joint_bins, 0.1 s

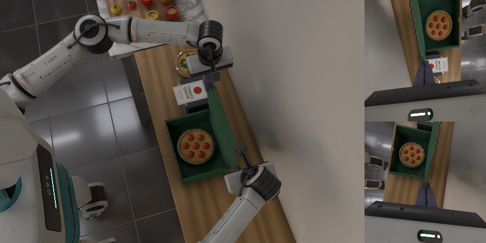R joints 97 12 -98 45 -65 77 -59, 632 -53 1010, 5 34 -94, 100 0 5, 2. L joints 105 23 -108 47 -71 88 -68, 632 237 1037, 5 -3 -100, -100 1 -5, 2. Torso joints 387. Base. Camera 404 -228 1962, 11 37 -92, 96 -28 0

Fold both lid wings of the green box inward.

130 137 126 147 126 119 149 0 129 130 127 133 128 127 142 1 128 128 128 128
